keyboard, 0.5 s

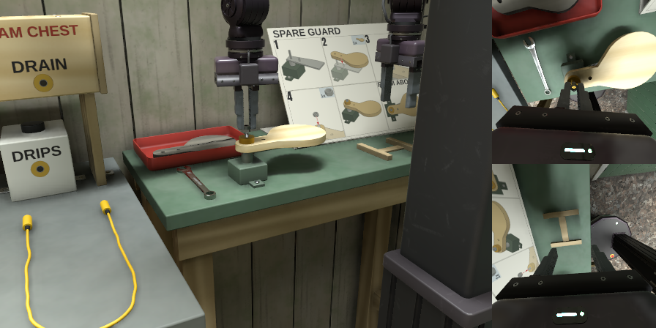R 319 202 923, 0 100 0, 42 0 -91, 64. L -3 216 805, 0 100 0, 99 0 16, 12. Base. Camera 330, -1 35 94, 100 2 0

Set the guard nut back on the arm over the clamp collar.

L> f10 w1 x12
